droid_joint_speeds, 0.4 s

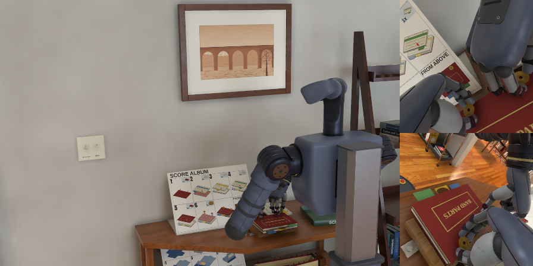R joints 53 18 -62 74 87 -79 -72, 499 -10 69, 0 0 -100, -43 90 0, 17, tips 16 30 124, 24 62 125, 6 63 125, -10 42 56, -22 41 51. L joints 20 21 -41 113 3 -88 48, 495 100 70, 0 -1 -100, -100 -5 0, 17, tips 16 -30 124, 25 -61 126, 6 -64 125, -10 -41 57, -22 -41 51. Torso joints 731. Base. Camera -1315 901 886, 94 -27 -20, -28 -96 -3

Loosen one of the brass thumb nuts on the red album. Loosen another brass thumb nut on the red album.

[0.09, -0.12, -0.04, -0.22, 0.08, -0.23, -0.39, 0.97, 0.000, 0.000, 0.000, 0.000, 0.000, 0.000, 0.000, 0.000, 0.000, 0.000, 0.000, 0.000, 0.000, 0.000, 0.000, -0.01, -0.16, -0.01, -0.06, -0.27, -0.23, 0.27, 0.98, 0.001, 0.004, 0.000, 0.000, 0.000, 0.000, 0.000, 0.000, 0.000, -0.002, -0.004, -0.003, 0.000, 0.000, 0.000, 0.000, 0.000, 0.000, 0.000]
